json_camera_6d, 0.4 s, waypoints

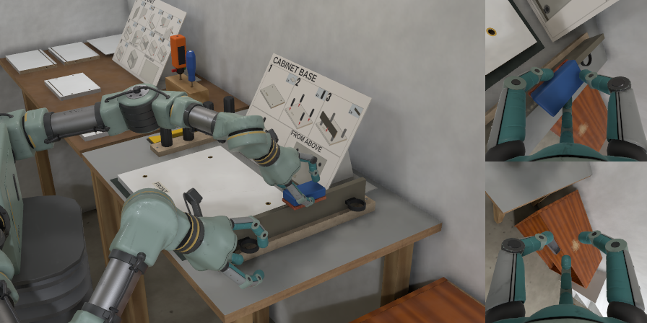R 15 163 1087, 63 34 70, 77 -12 -63, 46, tips 0 -31 147, 26 16 146, -26 15 146. L 142 62 1462, 58 50 65, 63 -78 4, 48, tips 0 32 147, 29 -14 146, -29 -14 146. Base. Camera 858, -3 -88 -47
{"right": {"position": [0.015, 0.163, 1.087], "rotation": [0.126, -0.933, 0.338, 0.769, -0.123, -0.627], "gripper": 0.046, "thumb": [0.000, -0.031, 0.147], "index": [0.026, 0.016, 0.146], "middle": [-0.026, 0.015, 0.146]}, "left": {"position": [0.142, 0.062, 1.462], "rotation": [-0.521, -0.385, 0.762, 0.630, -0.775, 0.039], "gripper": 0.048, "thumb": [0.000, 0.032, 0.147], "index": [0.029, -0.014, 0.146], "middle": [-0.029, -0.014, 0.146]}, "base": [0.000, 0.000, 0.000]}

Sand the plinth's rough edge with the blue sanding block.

{"right": {"position": [0.015, 0.163, 1.087], "rotation": [0.125, -0.933, 0.339, 0.769, -0.124, -0.627], "gripper": 0.046, "thumb": [0.000, -0.031, 0.147], "index": [0.026, 0.016, 0.146], "middle": [-0.027, 0.016, 0.146]}, "left": {"position": [0.118, 0.073, 1.452], "rotation": [-0.521, -0.386, 0.761, 0.629, -0.777, 0.037], "gripper": 0.033, "thumb": [0.000, 0.032, 0.147], "index": [0.002, -0.014, 0.138], "middle": [-0.001, -0.013, 0.138]}, "base": [0.000, 0.000, 0.000]}
